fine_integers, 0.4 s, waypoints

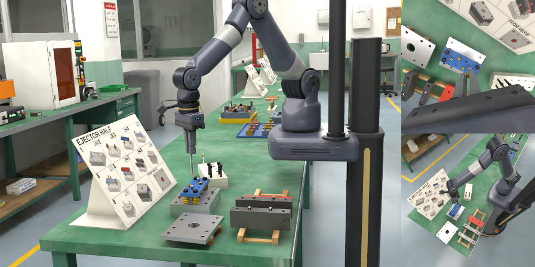R 387 376 186, 0 -1 -100, 69 -72 1, 10. Base. Camera 5 1712 531, 25 -95 -21, -97 -24 -5
38701,37594,18585,29043,11732,-26,962,0,0,0

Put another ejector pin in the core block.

38656,38373,16404,29054,11885,24,0,2,-5,1
